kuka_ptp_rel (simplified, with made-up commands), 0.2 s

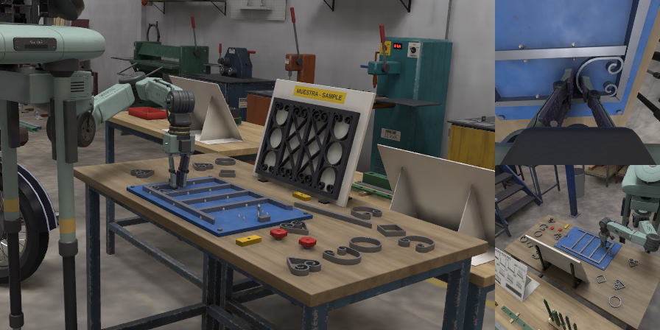R joints -22 104 79 136 -110 -87 -8, 433 -244 882, -3 1 -100, -96 29 3, 14. Torso joints 618. Base. Camera -916 -1557 1359, 77 60 -22, 62 -78 4

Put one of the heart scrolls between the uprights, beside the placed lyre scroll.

PTP_REL {A1 -2.35, A2 -0.03, A3 -4.23, A4 -0.48, A5 -2.95, A6 -3.04, A7 4.85}
